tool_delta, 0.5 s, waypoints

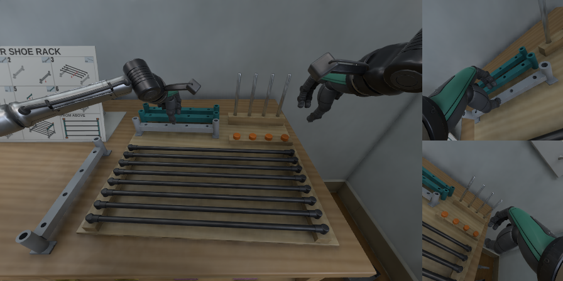R 231 220 364, 0 97 26, 0 -26 97, 30, tips 15 24 124, 24 69 125, 7 69 125, -10 40 66, -22 39 60. L -119 316 486, 1 98 17, -5 17 -98, 30, tips 15 -24 124, 23 -69 125, 6 -70 126, -10 -40 66, -22 -39 59. Base. Head 0 27. Camera 401, 0 66 75, 100 0 0

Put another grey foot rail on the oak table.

R500500500500500500501t500500500i500500500m500500500l500500500 L499506531500500500497t500498500i500503500m500503500r500500500l501500500 B500500500
